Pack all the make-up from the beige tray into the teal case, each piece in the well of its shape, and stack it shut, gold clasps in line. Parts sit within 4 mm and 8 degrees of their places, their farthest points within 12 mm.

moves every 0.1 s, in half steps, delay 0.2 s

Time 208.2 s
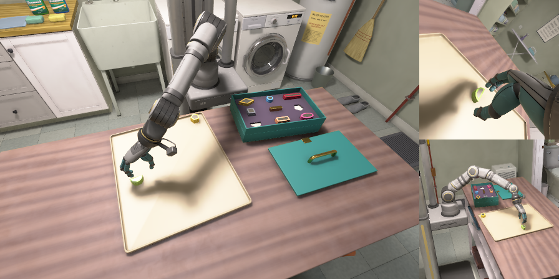C549 R446641336500600500407500462049t513509605i520570605m505570605e499571418

hold
hold
hold
hold
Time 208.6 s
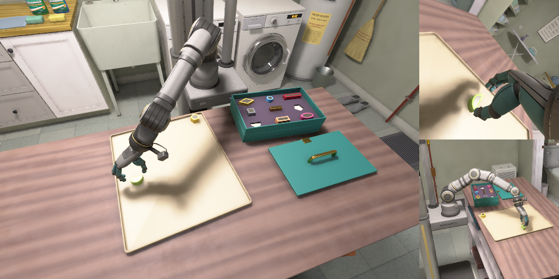C549 R443642335500600500407500462049t513509605i520570605m505570605e497573416

hold
R500498502
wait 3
R502508500500498500500
R502518501
R502530501
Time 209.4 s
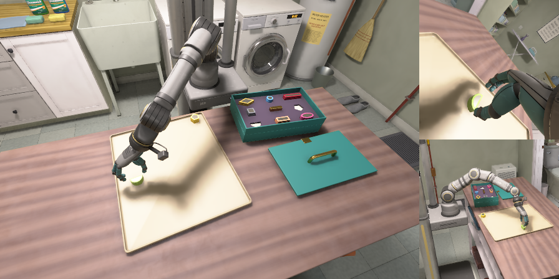C549 R443642335500600500407500462049t513509605i520570605m505570605e497573416

R500536500t500502500i500498500m500497500
R500534500t500505500i500495500m500495500
R500528500m500495500
R500518500t500504500i500495500m500495500
